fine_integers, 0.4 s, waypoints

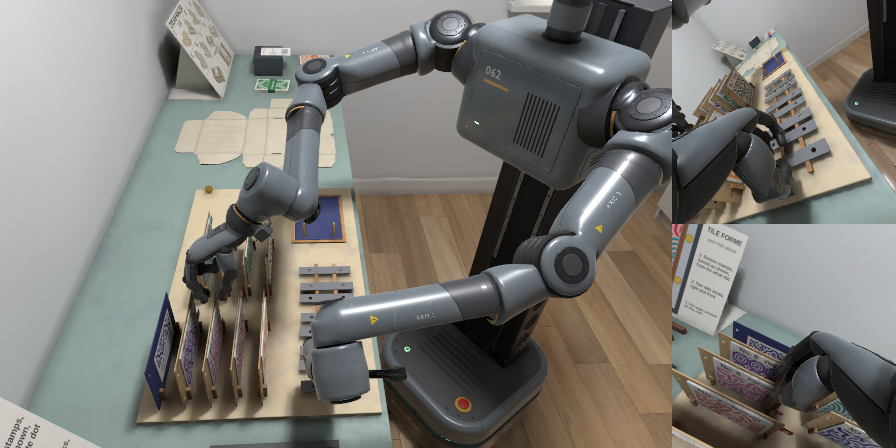R 728 -127 144, 16 23 -96, 83 -56 0, 15, tips 17 31 124, 25 62 124, 6 62 124, -13 41 67. L 623 87 43, -1 -1 -100, 39 92 -1, 13, tips 17 -26 107, 26 -66 109, 6 -44 75, -13 -40 67. Base. Camera 924 459 814, -48 -59 -65, -80 60 3
72787,-12657,14363,-26351,-14067,-3814,1468,1697,3116,12368,2491,6236,12424,560,6231,12422,-1314,4072,6686,62294,8743,4313,-6202,-30757,187,1283,1730,-2587,10724,2574,-6647,10897,560,-4393,7515,-1309,-4024,6726,0,0,0

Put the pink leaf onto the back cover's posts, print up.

72748,-12577,11926,-26355,-14065,-3812,531,1697,3615,12368,2491,5836,12424,560,5831,12422,-1307,4072,6697,62297,8760,4307,-6195,-30754,189,1249,1728,-2582,10721,2566,-6662,10903,560,-4322,7463,-1311,-4023,6737,-17,0,4
